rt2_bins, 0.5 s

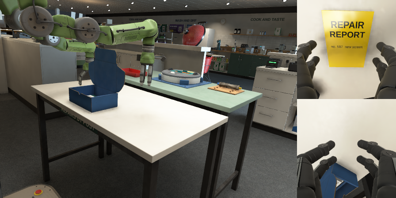R 563 -304 173, -1 0 -100, -77 -64 1, 43, tips 18 -30 147, 18 29 146, -18 30 146, -18 -29 146. L 601 308 43, 0 1 -100, -94 33 0, 118, tips 18 67 147, 18 -67 147, -18 -67 147, -18 67 147. Base. Camera -181 -1032 389, 70 66 -28, 70 -71 7

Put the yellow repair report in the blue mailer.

0 128 128 128 128 128 128 167 128 128 128 128 128 128 128 128 128 128 128 128 128 128 106 126 127 130 22 128 129 127 128 126 127 128 126 127 128 130 127 128 128 128
